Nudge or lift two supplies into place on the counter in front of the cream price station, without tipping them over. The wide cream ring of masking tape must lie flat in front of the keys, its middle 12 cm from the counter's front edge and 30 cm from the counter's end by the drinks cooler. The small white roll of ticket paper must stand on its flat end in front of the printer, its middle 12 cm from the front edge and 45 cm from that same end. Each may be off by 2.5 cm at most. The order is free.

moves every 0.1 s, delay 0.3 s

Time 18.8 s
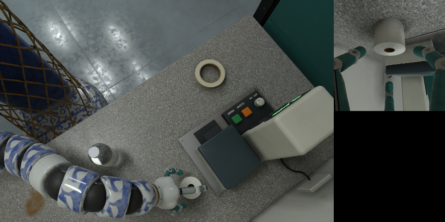C576 R515711243566574507528466590096t500444647i549528647m452528646e408675261

R510511502i502501500
R506509502
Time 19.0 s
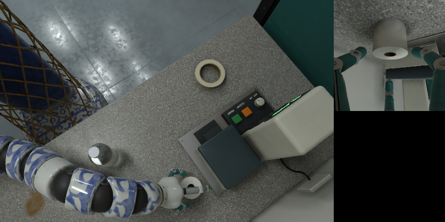C576 R517715244566575507528466590092t500444647i546527647m455526647e409676259

hold
R501503502m499500500
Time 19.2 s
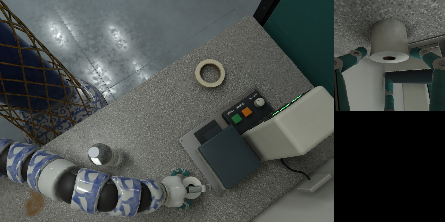C576 R520716244567574507528467590092t500445647i546527647m454527647e410676257

hold
Rt500512500i490494500m510494500
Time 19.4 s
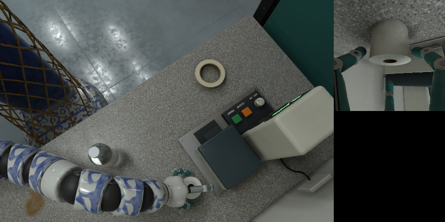C576 R520718244566575507528466590094t500444647i548528647m453528647e410676257

hold
Rt500511500i490494500m510494500
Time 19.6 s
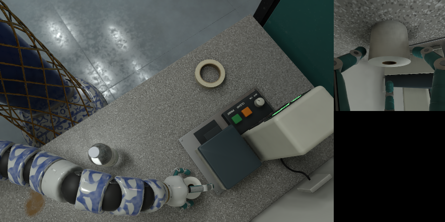C576 R520718244566574507528466590095t500444647i548528647m452528647e410676257

Rt500500499i497498500m506496500
Rt500504499i495496499m503498499
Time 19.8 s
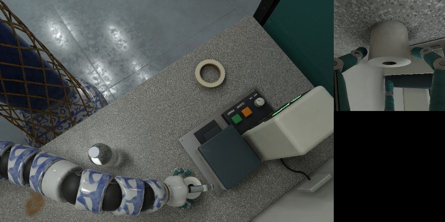C576 R520718244566574507528466590080t500452647i542524647m459524647e410676257

Rt500508498i489492498m508496498
Rt500513498i485490497m511494497
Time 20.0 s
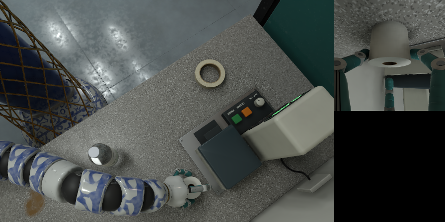C576 R520718244566574507528466590076t500453647i541525647m463522647e410676257

Rm509495498
R500496501t500515498i485488497m508495498
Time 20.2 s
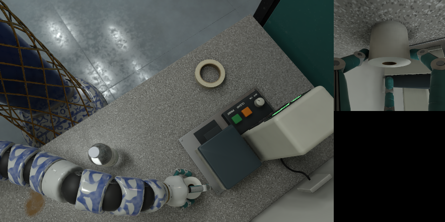C576 R520718244566574507528466590073t500453646i540524647m465520646e410676257

R500490501i487486497
R499482501i488485497
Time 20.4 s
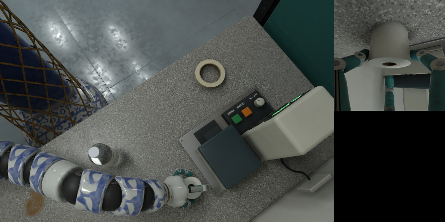C576 R520718244566574507528466590066t500454646i538526646m472516644e410676257

R499474501i488483496m501499500
R499470501
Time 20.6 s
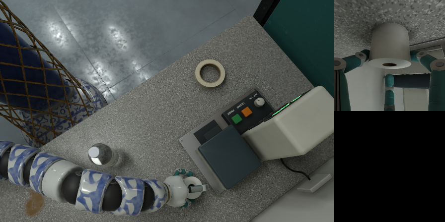C576 R520717244566574507528466590063t500455646i537526646m475514643e410676257

R499469501
R499472501
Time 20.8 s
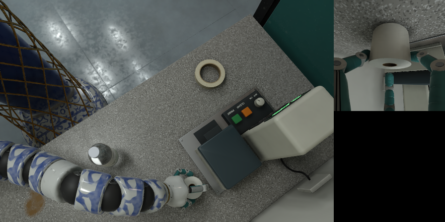C576 R520714244567574507528466590062t500455646i537526646m476514643e410674257

R500475501
R500481501i489482496
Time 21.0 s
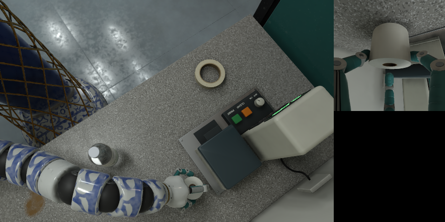C576 R520710244567574507528466590062t500455646i537526646m476513643e411672257

hold
hold
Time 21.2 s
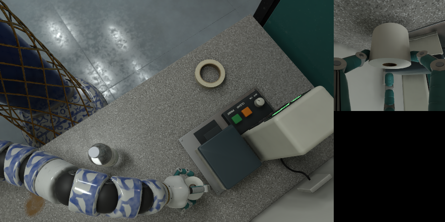C576 R520706244566574507528466590062t500455646i537526646m476513643e411669257

hold
hold
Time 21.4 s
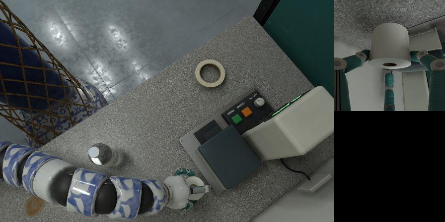C576 R520703244567574507528466590063t500455646i538525646m476513643e411668256

hold
R498493506
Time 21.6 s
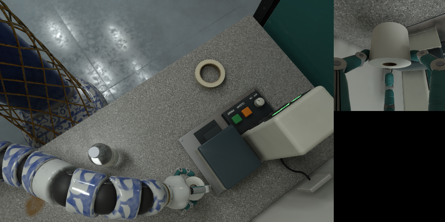C576 R520703244566574507528466590063t500455646i539525646m476513643e411668256

R498486513
R497476523500499500500
R496468530500498500500e505491525
R495465537e508493534
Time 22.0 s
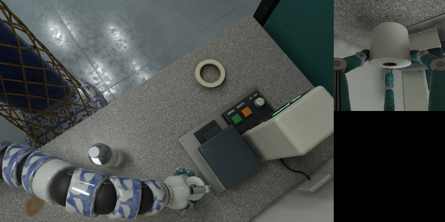C576 R520703245566574507528466590063t500455646i539525646m476513643e411667257

R495466542499498500500
R494469548499497500500
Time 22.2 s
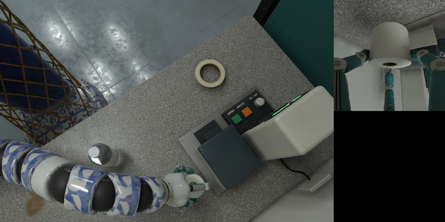C576 R520699248566574508527466590063t500455646i539525646m476513643e412666261

R493473557499497500500
R491478566500496501500
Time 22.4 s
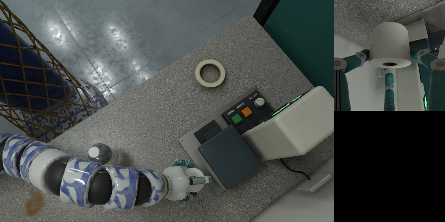C576 R519694253566574509526466590063t500455646i539525646m476513643e413665267

R489485573500496501500i488482496
R489492578500496501500
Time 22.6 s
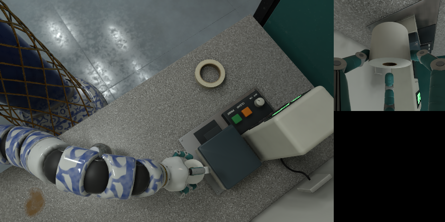C576 R518689260567574509525467591063t500455646i539525646m476513643e413663273

R489497580500495500500
R489500580500495500500
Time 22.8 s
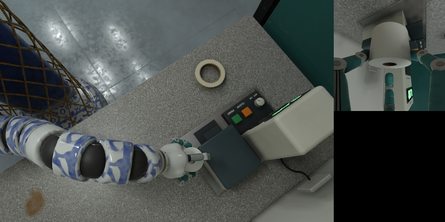C576 R517685270566574510523467591063t500455646i539525646m476513643e413662282

R489505578500495500500
R489514575500496500500
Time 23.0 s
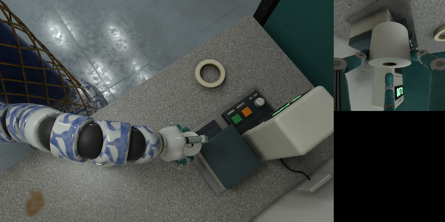C576 R515685282566574512521467592063t500455646i540524646m476513643e411662292

R490527570500496500500
R491538562
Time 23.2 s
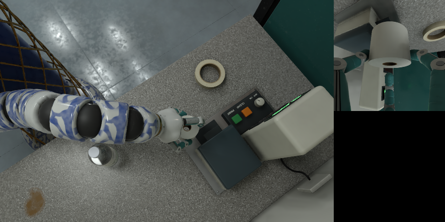C576 R514684294566574514518467592063t500455646i540524646m476513643e409662301

R492545550500497500500e489534540
R493549542e492542534
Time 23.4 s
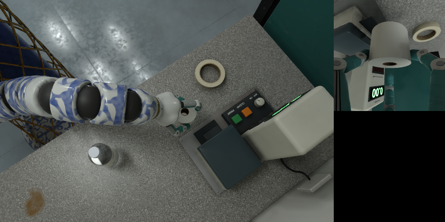C576 R512687305565574515516466593063t500455646i540524646m476513643e407664310

R494550532
R495547526499499500500
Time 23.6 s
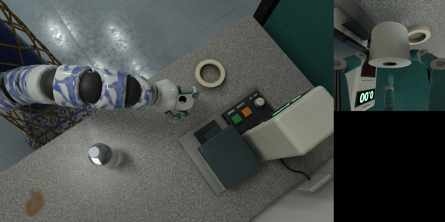C576 R511692315565574516515466593063t500455646i540524646m476513643e405668316

R496541517
R497537511
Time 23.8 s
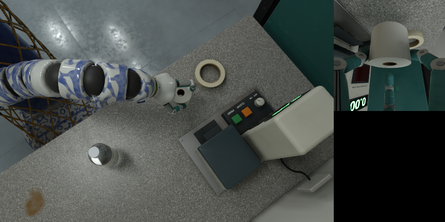C576 R510701321565574518514466593063t500455646i540524646m476513643e404675321

R498530505
R498523503
